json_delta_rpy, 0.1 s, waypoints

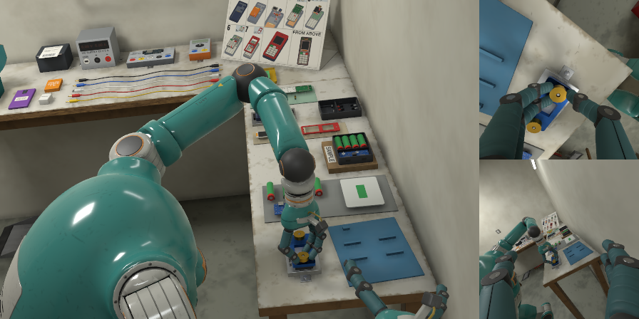R 442 -342 282, 31 95 -7, 85 -31 -42, 126, tips 0 -75 146, 12 74 147, -12 74 147. L 404 41 49, -1 -1 -100, -95 -31 1, 18, tips 0 18 146, 12 -17 147, -12 -16 146. Base. Camera 100 -1040 995, 15 84 -52, 97 -24 -11

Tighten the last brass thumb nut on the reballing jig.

{"right": {"position": {"x": -0.1, "y": 0.3, "z": 0.0}}, "left": {"position": {"x": -0.6, "y": 1.3, "z": -0.1}, "rotation": {"roll": -0.5, "pitch": -0.9, "yaw": -52.6}, "grip": 0.03, "thumb": {"thumb_x": 0.0, "thumb_y": -9.9, "thumb_z": -3.6}, "index": {"index_x": 0.0, "index_y": 8.0, "index_z": -2.7}, "middle": {"middle_x": 0.0, "middle_y": 4.6, "middle_z": -1.4}}, "base": {"forward": 0.2, "left": 0.0, "turn_left": 0.0}}
